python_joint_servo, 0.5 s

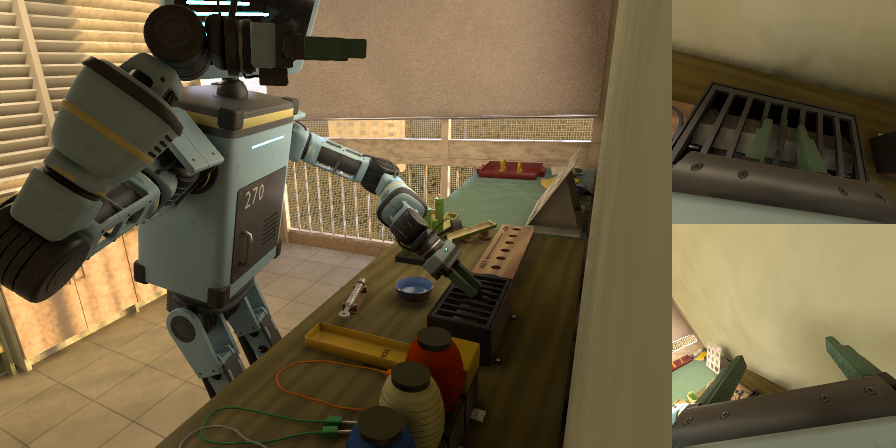R joints 51 80 12 125 -91 54 21, 424 -351 638, 89 44 -9, 44 -90 -2, 110. L joints 76 22 -89 91 -164 60 75, 592 43 114, 75 -16 -65, -22 -98 0, 32. Torso joints 493. Base. Camera 591 -940 609, -30 90 -32, 95 30 -6
right.servo_j([0.885, 1.393, 0.217, 2.180, -1.594, 0.940, 0.358])
right.gripper.move(0.110)
left.servo_j([1.334, 0.391, -1.562, 1.582, -2.857, 1.040, 1.310])
left.gripper.move(0.032)
torso.move(0.493)
base.move(0.000, 0.000, 0.000)

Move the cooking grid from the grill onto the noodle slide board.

left.servo_j([1.332, 0.392, -1.560, 1.582, -2.858, 1.037, 1.310])
left.gripper.move(0.000)
